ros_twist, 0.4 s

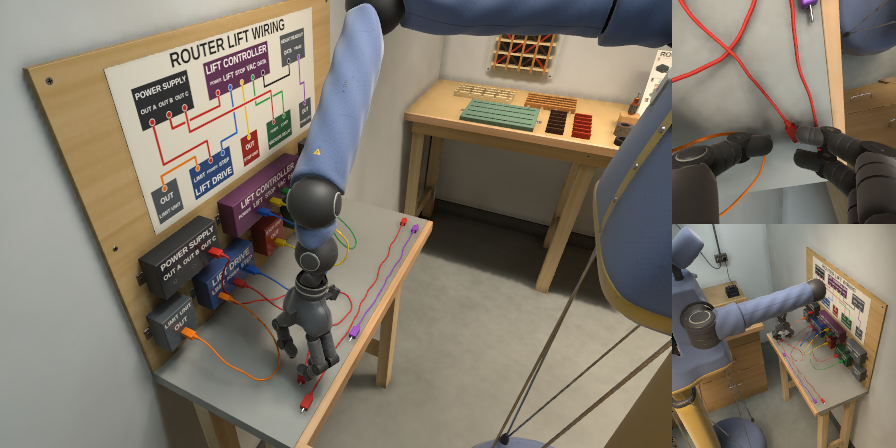R 625 219 36, 9 19 -98, -93 37 -1, 24, tips 0 -24 159, 15 22 160, -15 23 160. Base. Camera 332 683 768, 33 -74 -58, -91 -41 0

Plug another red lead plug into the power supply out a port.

twist: {linear: {x: -0.002, y: 0.000, z: -0.001}, angular: {x: 0.00, y: 0.00, z: 0.18}}
gripper: {position: 0.024}
thumb: {thumb_x: 0.000, thumb_y: 0.000, thumb_z: 0.000}
index: {index_x: 0.000, index_y: 0.000, index_z: 0.000}
middle: {middle_x: 0.000, middle_y: 0.000, middle_z: 0.000}
cmd_vel: {linear: {x: 0.000, y: 0.000}, angular: {z: 0.000}}
